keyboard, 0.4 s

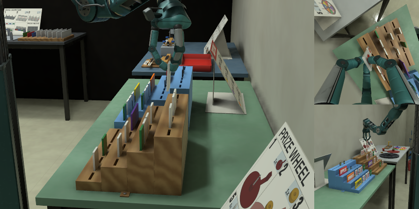R 32 204 978, -1 98 -18, -40 16 90, 9, tips 0 -13 153, 10 6 151, -11 7 153. Base. Camera 519, 0 30 95, 100 1 0

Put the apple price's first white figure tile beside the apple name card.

> d1 f11 w94 x9
